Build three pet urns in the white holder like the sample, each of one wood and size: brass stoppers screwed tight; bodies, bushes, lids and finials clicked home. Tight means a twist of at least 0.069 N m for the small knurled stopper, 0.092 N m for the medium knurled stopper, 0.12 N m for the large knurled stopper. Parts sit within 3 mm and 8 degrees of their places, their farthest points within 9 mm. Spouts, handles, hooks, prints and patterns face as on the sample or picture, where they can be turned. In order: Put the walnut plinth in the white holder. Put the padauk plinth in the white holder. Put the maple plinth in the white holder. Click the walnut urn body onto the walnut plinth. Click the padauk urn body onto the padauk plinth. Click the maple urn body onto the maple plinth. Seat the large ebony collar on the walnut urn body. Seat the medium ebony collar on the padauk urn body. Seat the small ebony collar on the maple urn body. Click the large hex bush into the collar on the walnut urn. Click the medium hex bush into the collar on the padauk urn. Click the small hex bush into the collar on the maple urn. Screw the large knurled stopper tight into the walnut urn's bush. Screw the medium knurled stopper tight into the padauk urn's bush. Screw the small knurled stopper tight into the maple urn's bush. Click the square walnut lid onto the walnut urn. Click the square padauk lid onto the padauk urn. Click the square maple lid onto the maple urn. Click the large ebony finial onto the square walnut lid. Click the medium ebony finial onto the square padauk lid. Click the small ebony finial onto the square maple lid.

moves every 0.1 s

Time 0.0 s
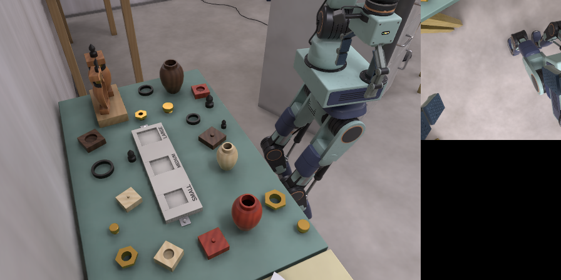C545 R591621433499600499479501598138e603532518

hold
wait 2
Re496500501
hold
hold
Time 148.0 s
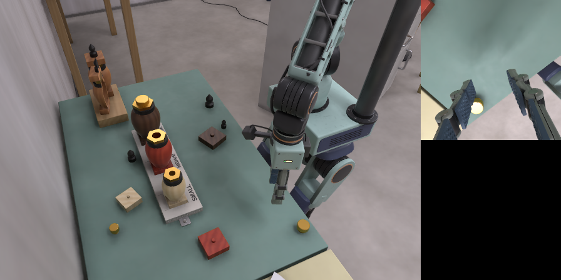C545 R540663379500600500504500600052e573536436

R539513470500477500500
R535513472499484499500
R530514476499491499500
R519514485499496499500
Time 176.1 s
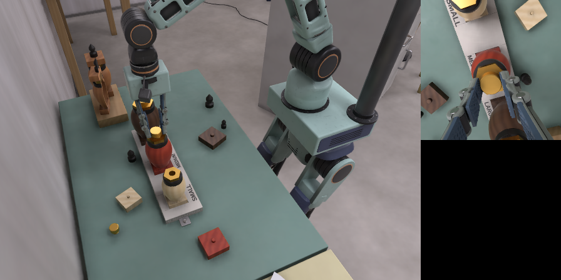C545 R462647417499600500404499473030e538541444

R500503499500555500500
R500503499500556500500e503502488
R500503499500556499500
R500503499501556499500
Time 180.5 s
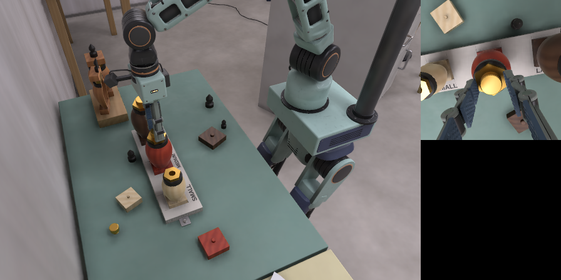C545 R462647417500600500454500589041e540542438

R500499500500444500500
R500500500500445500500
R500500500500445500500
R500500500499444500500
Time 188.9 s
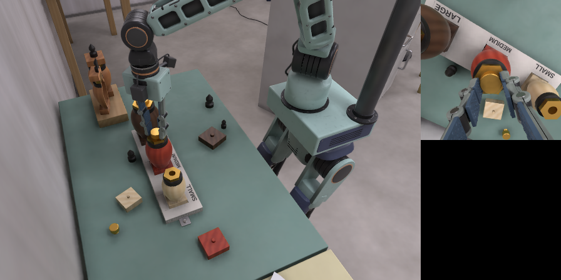C545 R462648417499600500591501458030e545547422

R500500500500512499500
hold
hold
R501500500500498500510
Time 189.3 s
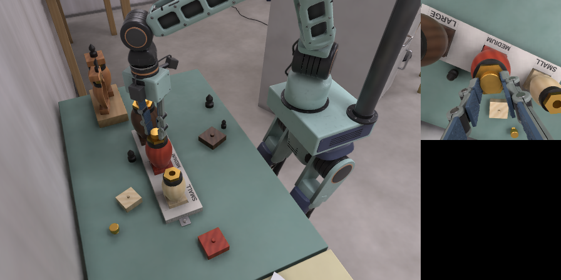C545 R462648417499600500589501455031e545548421

R501500500500492500500
R500500500500474500500
R499500501500455500500e496496510
R500500501500447500500
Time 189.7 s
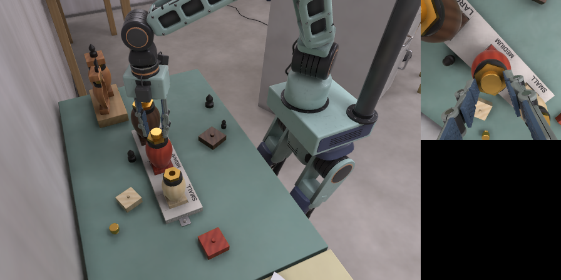C545 R462648417499600500600501500040e544546424

R501500500500445500500
R500499500500444500500
R500500500500444499500
R500500500499444499500
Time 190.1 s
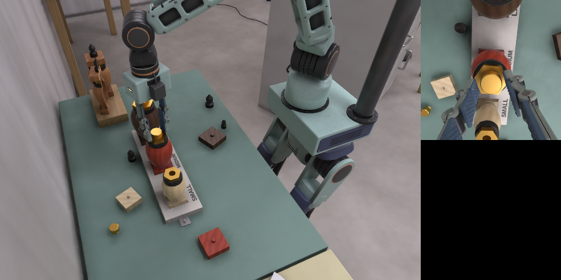C545 R462648417500600501574500567040e542544430

R500500500499445500500
R500499500500445501500
R500500500500444500500
R500500500500445500500
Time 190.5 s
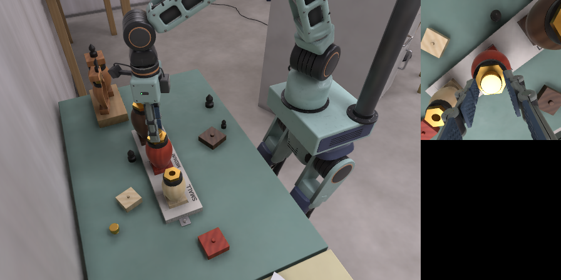C545 R462648416500600500500500600041e541543435

R500500500499445500500
R500500500499445500500
R500500500500444500500e497500506
R500500501500444500500
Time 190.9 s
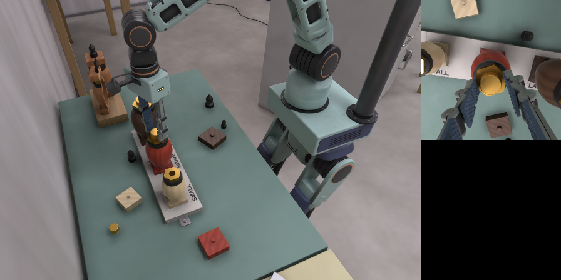C545 R462648416500600500419500559041e539542439

R500500500500445500500
R500500501500445500500
R500500500500444500500
R500500500500445500500
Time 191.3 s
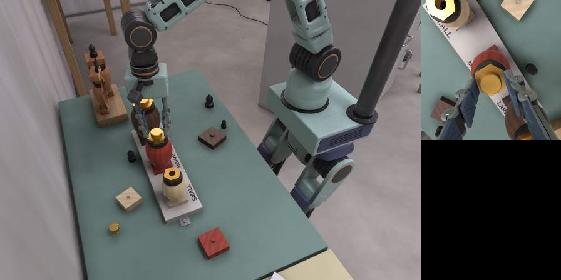C545 R462648417500600500400500490040e538542443

R500500500499445500500
R500500500499445500500
R500500500500447500486
R500500500500460500500
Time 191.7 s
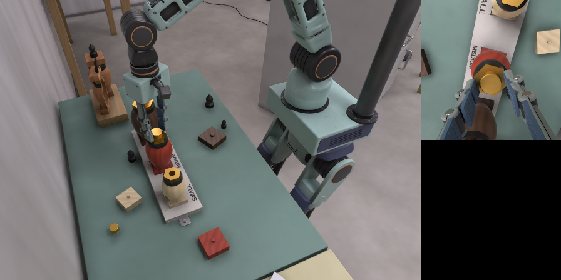C545 R462648417500600500439500421040e536542447

R500500500500479500500
R500500500500511500500
R500500500500540500500e504500491
R500500500500554500500
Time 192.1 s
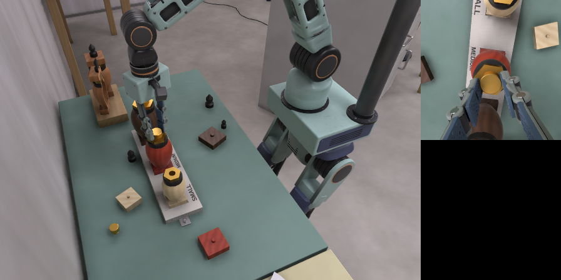C545 R462648417500600500425500434030e537542446

R500500499500555500495
R500500499500556500500
R500500499500556500500
R500500500500555500500
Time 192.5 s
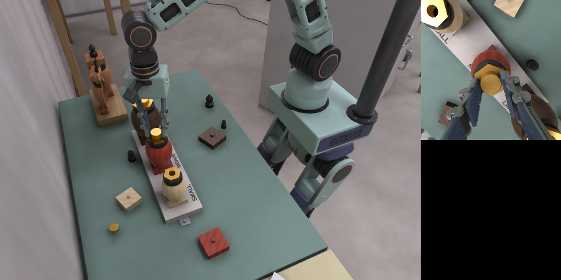C545 R462648417500600500401500512030e538542442

R500500500500555500500
R500500500501556500500
R500500499501556500500
R500500500500555500500
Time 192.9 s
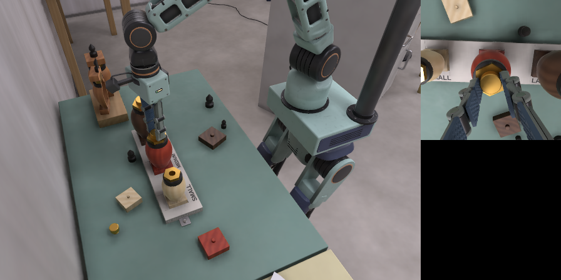C545 R462648416499600500434499576030e539542439

R500500500500555500500e503502488
R500500500500555500500
R500500499500556500500
R500500500500556499500
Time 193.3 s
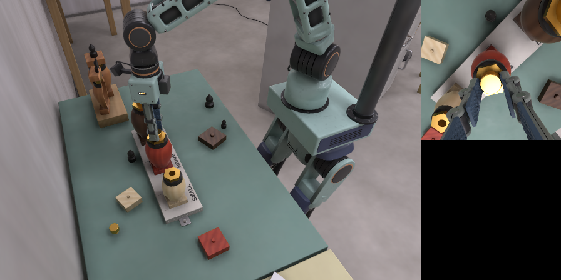C545 R462648417499600500522500598030e541543435

R500500500500556499500
R500500500500555500500
R500500500500554500500e505504485
R500500500500555500500
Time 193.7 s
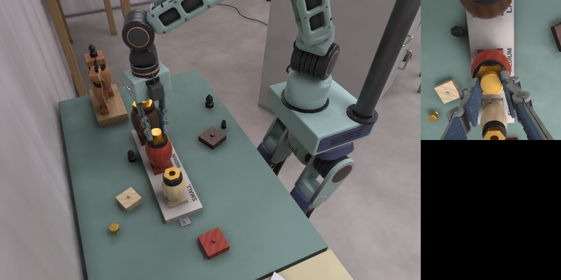C545 R462648417500600499587501549030e542544429

R500500499501556500500
R500500500501555500500
R500500500500551499500
R500500500500532499500
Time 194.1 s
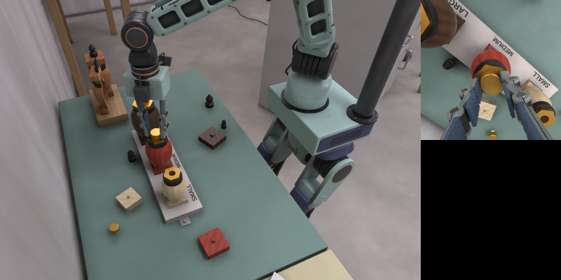C545 R462648417500600500597500475030e544547423

hold
R501500500500502500500
hold
hold
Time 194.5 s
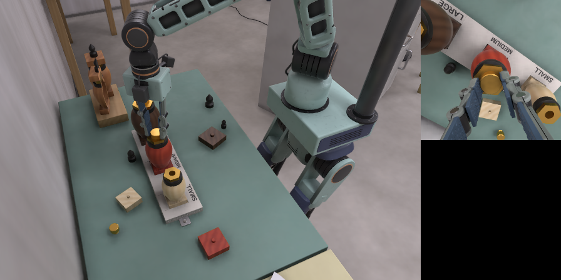C545 R462648417499600500596501471030e545547422

R500500500500510499504
R500500500500518499500
R500500499500514499500
R500500500500506500500
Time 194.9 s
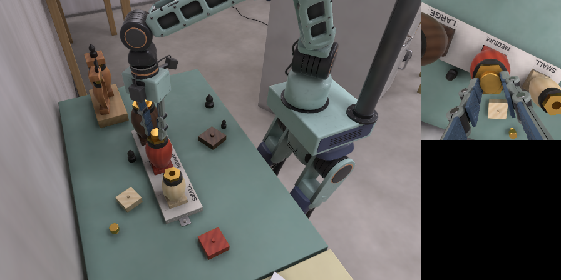C545 R462648416500600500590500456030e544548421

hold
hold
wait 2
R500500500500501500513
hold
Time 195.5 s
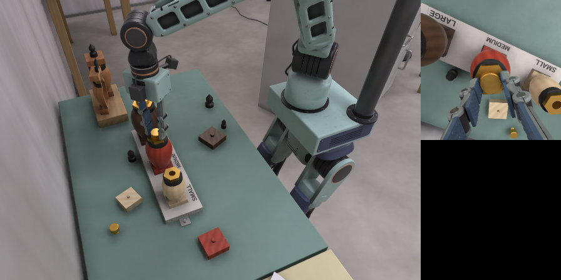C545 R462648417500600500589500455031e544548421

hold
hold
hold
hold
R500491499
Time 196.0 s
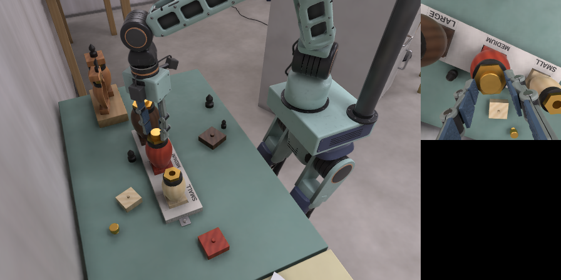C545 R462648417500600500589500454043e544548421

R498483496500498500500
R494489487500492500500
R489500477500484500500
R486510471500471500500
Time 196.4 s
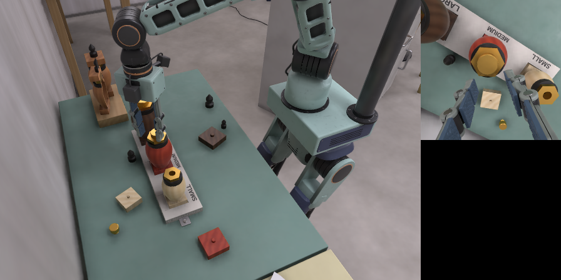C545 R459645409500600500596500471043e543549420

R485515470500459500500
R485517471500453500500
R486516472499452500500e482514493
R486515472499451501500
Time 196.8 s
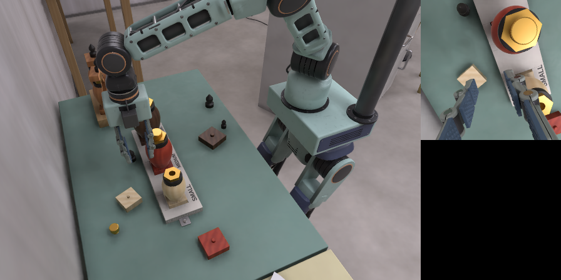C545 R452652397500600501592499540043e535555417

R486515472499452501500
R486515473499453500500
R486515473499452500500
R486515472499451501500
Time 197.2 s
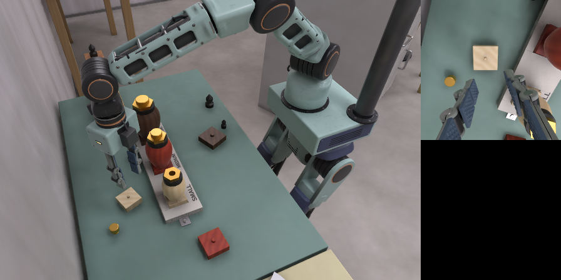C545 R447657386500600501550499586043e526562415

R486515472499452501500
R486515472499452500500
R486515473499453500500
R485517471499456500500
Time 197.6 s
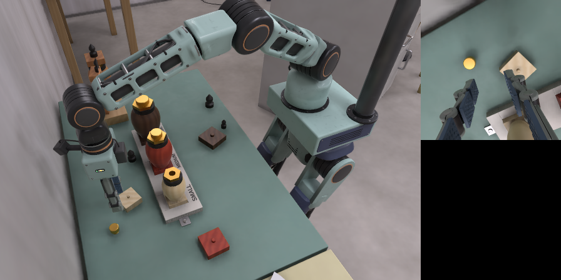C545 R441664374500600501480499598043e517573413

R485519470499462500500
R490520479499477501500
R495517490499490501500
R499509496
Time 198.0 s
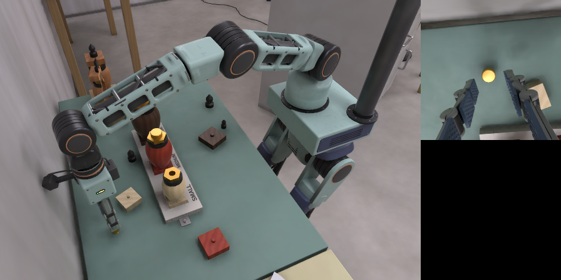C545 R437672364500600500445500583043e510586410

hold
R500500500500500500500
hold
hold
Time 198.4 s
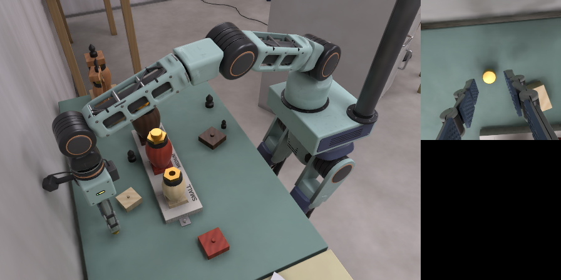C545 R437673364500600500444500583043e510587410

R500510499
R501519498
R501521498
R500516499
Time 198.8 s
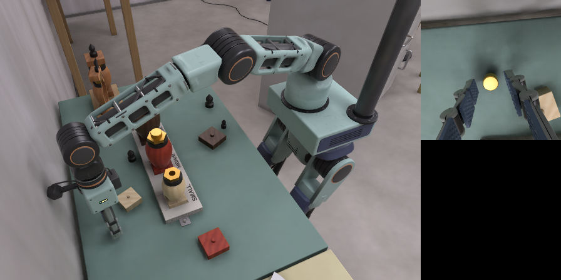C545 R437680363500600500444500583043e509589409

R500508500
R500503501
hold
R500500500500500500469
hold
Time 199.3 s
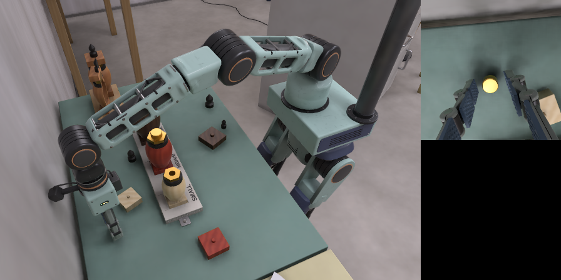C545 R437681364500600500444500583043e509590409

R500500500
hold
hold
hold
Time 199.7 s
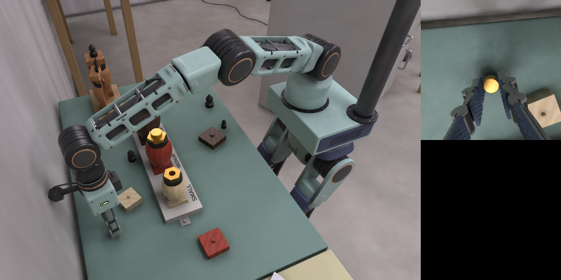C545 R437681364500600500444500583022e509590409

hold
hold
hold
hold
R500489500500499500500
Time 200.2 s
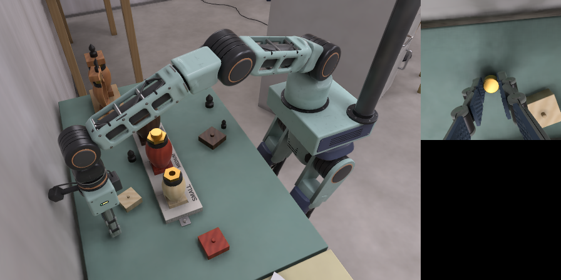C545 R437681364500600500444500583022e509590409

R502478501500494500500
R506468504500480500500
R510465506500466500500
R514468508500458500500e513469510
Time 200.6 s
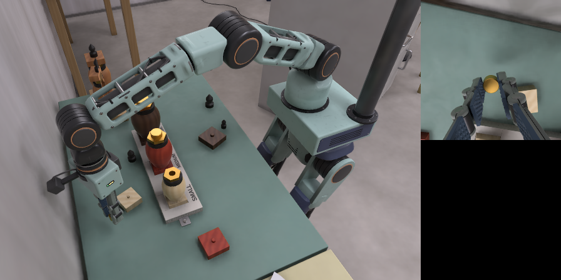C545 R440667365499600500418499558022e512581412

R517474510500454500500e514469512
R520480511500453499500e513470515
R521482513500453499500e512471517
R522483514500452499500
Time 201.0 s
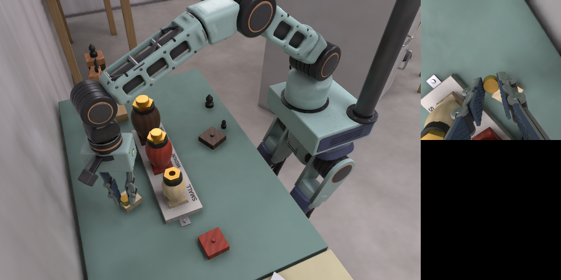C545 R447660370500600500400500499022e518567418

R522484514500453500500
R522485513500453500500
R523485513500454499500
R523484513500453499500
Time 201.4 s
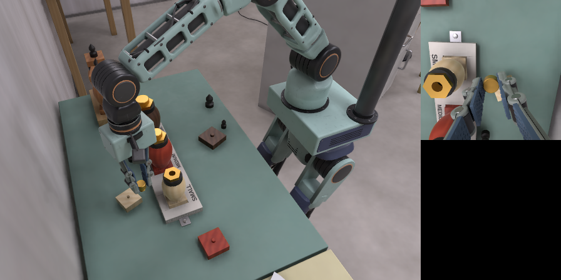C545 R458652376500600500430499428022e523556428

R523484513500453499500
R523484514500453500500
R523485514500455500500
R524485514500462499500
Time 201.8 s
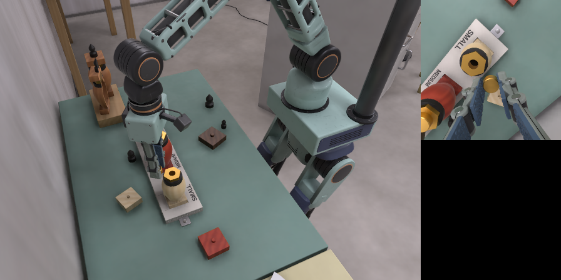C545 R469645383499600500491500400022e530547438

R523487513501471499500
R516496509501483499500
R508505505500493499500
R503507502
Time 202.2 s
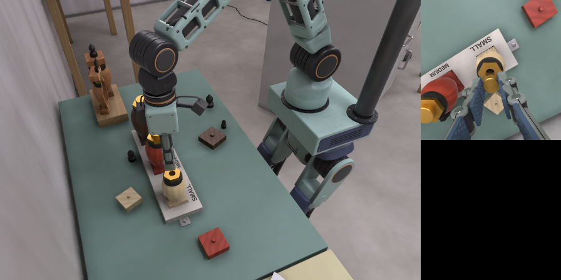C545 R474644386500600500513500401022e534543442

hold
hold
hold
hold
R501506500
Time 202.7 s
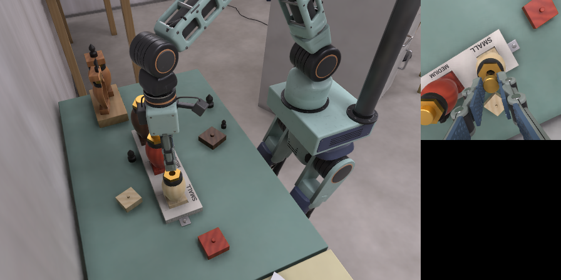C545 R475645386500600500514500401022e534543442

R501511499
R501513499
R501512500
R500510501500500501500
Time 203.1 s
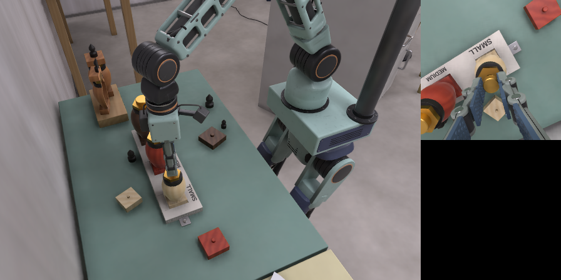C545 R475649386501600500514500401022e533544442

R500507500
R500504500
hold
hold
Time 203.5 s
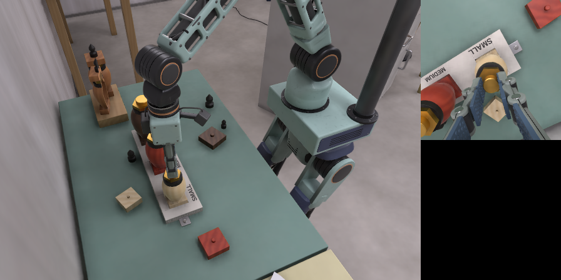C545 R475651386499600500514500401022e533544441

R500500500500500500500
hold
hold
hold
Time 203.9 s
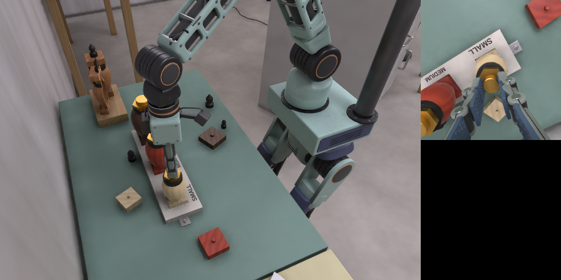C545 R475651386499600500514500401022e533544441

R499502500500523500506
R499503500500546500500
R499503500500555500500
R499503500500556500500
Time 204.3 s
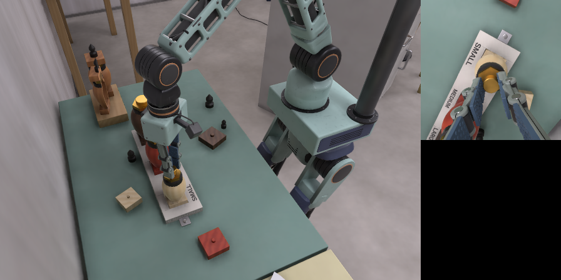C545 R475651386499600500452500412022e535544439

R499503500500556500500
R499503500500556500500
R500503500500557500500
R500503500500557500500
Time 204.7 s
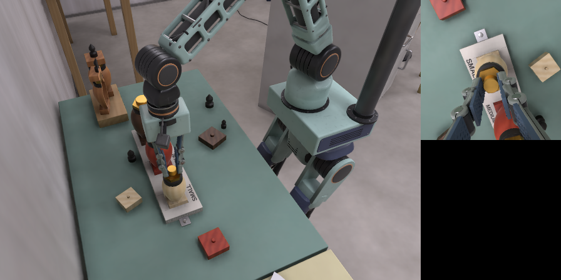C545 R475651386499600500403499477022e537544436

R500503500500555500500
R500503500501556500500
R500503500501556499500
R501503500500556500500e507501488
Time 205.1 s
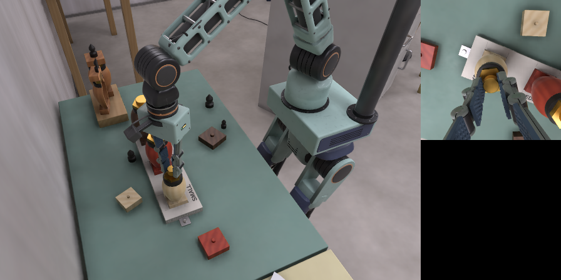C545 R475651386500600500417500556022e539544433

R501503500500555500500
R501503500500556500500
R501503500500556499500
R501503500500556499500
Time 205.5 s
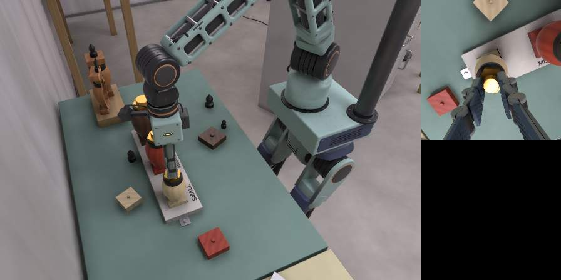C545 R475651386499600500475500597022e543544429

R501503499500556499500
R501503499500557500500
R502503498500556500500
R501503498500556500500
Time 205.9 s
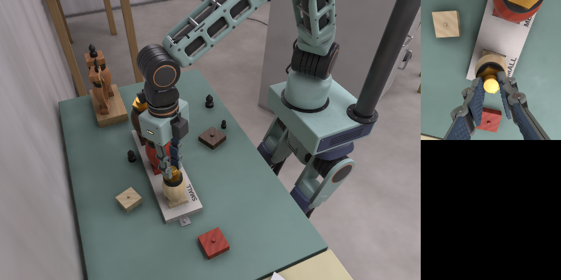C545 R475651386499600500563501578022e545545425

R501503499500556499500e507505486
R501503499500557499500
R501503498500556500500
R500503498500556500500
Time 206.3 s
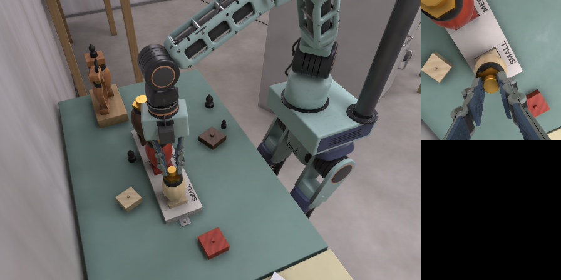C545 R475651386499600500600501505022e549547420

R500503499500556500500
R500503499500552499500
R500503499500534500500
hold
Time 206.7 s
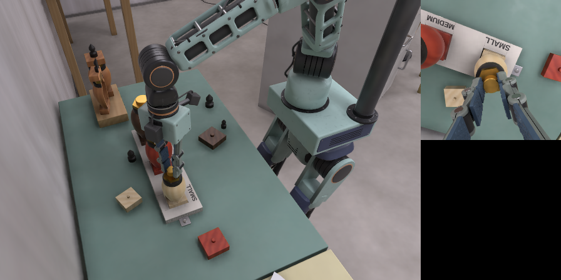C545 R475651386499600500586501449022e551548416

hold
hold
R500500500
hold
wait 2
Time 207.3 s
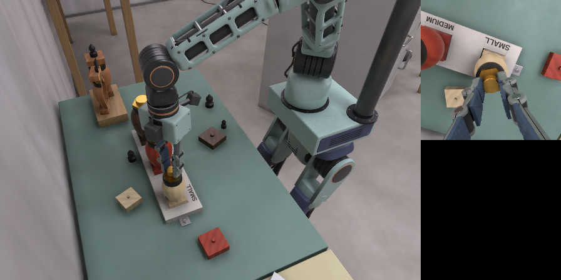C545 R475651387499600500585501448022e551548416

R500502499500498500511
R500503498500493499500
R500503498500475499500
R500501500500455500500
